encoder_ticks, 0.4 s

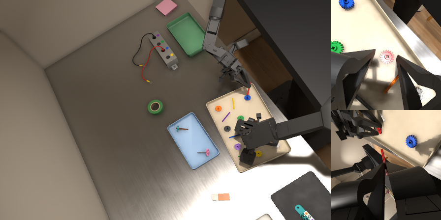R joints 44 48 68 -111 -62 -8, 367 62 84, -37 79 -49, 8 -50 -86, 3. L joints 24 36 93 34 72 47, 386 204 16, -45 -38 -81, -64 77 -1, 40. Camera 638 571 1188, 3 -45 -89, -90 38 -23
2551,2597,2818,782,1345,1962,3,2323,2458,3103,2437,2869,2584,40

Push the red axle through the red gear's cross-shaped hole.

2551,2597,2818,782,1345,1962,0,2323,2458,3104,2437,2868,2584,15
